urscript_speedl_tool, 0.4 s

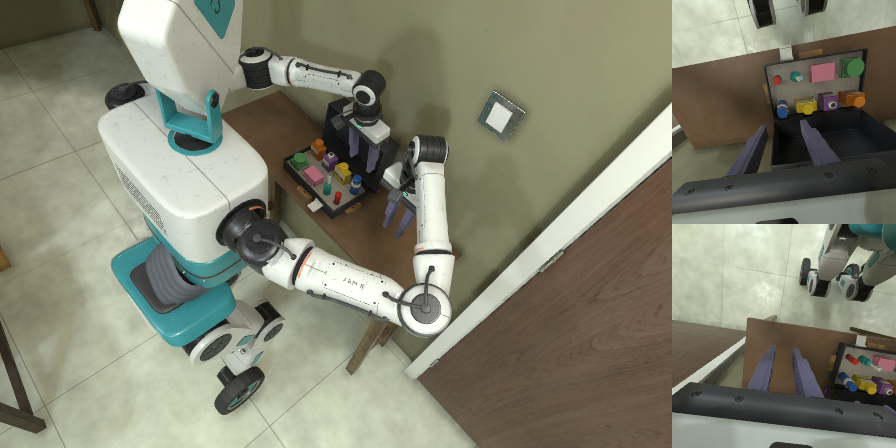R 252 783 560, 0 100 0, -67 0 74, 30. L 189 810 806, 13 99 11, -65 0 76, 61. Base. Camera 980, 11 81 58, 99 -14 0

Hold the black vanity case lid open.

speedl(in_tool([0.000, 0.000, 0.000, 0.00, 0.00, 0.00]), a=5) # right
rq_move(196) # right
speedl(in_tool([-0.122, 0.090, -0.113, 0.01, -0.13, 0.00]), a=5) # left
rq_move(134) # left
set_base([0.000, 0.000, 0.000])
